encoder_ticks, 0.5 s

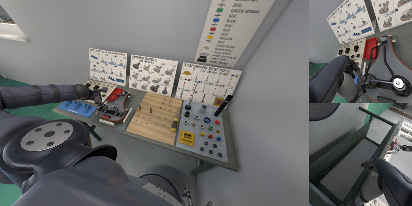R joints -50 12 -5 100 125 -31 135, 229 -164 702, 95 -2 -30, -5 98 -22, 96, tips 15 -12 123, 21 106 124, 4 106 125, -13 107 122, -28 104 102. L joints 69 112 -99 118 40 -45 81, 321 593 925, 0 0 -100, -68 -73 0, 1, tips 17 -34 107, 19 -55 108, 7 -44 69, -10 -40 61, -21 -40 55. Torso joints 739. Head 32 49. Camera 116 41 1448, 56 35 -75, 52 -85 0
1479,2184,1990,3181,3474,1694,3580,96,15,-12,123,21,106,124,4,106,125,-13,107,122,-28,104,102,2828,3322,917,3386,2504,1531,2965,1,17,-34,107,19,-55,108,7,-44,69,-10,-40,61,-21,-40,55,739,2407,2602

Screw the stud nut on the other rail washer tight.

1478,2185,1990,3184,3473,1695,3581,96,15,-12,123,21,106,124,4,106,125,-13,107,122,-28,104,102,2683,3351,991,3316,2730,1823,2535,0,18,-42,103,21,-47,103,7,-44,64,-10,-42,56,-21,-40,52,738,2407,2602
